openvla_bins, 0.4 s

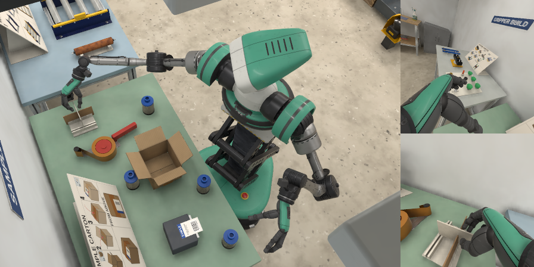R -590 -124 1781, 12 85 52, -86 35 -38, 20, tips 15 29 124, 24 65 125, 6 64 125, -10 40 65, -21 39 59. L 198 335 1265, -79 54 28, -39 -80 45, 96, tips 15 12 123, 21 -106 124, 4 -106 125, -13 -107 122, -28 -104 102. Base. Camera 1577, 5 -51 -86

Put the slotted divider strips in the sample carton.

128 120 110 131 145 150 54 128 128 128 128 128 128 128 128 128 128 128 128 128 128 128 128 128 128 128 128 128 255 128 128 128 128 128 128 128 128 128 128 128 128 128 128 128 128 128 128
